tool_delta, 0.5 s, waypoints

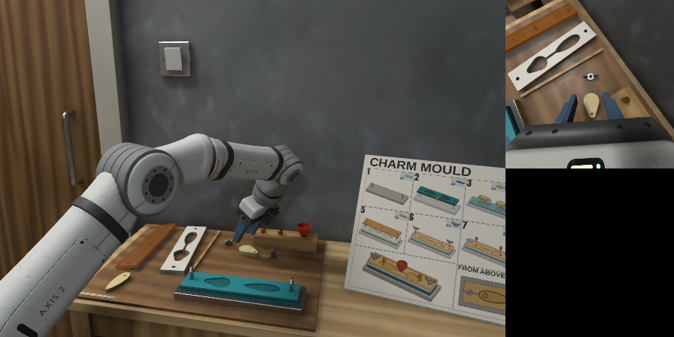R -20 438 939, -38 87 31, 63 0 77, 48. Base. Camera 498, 0 28 96, 100 0 0

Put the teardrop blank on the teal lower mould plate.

R483500527499500501500 B500500500
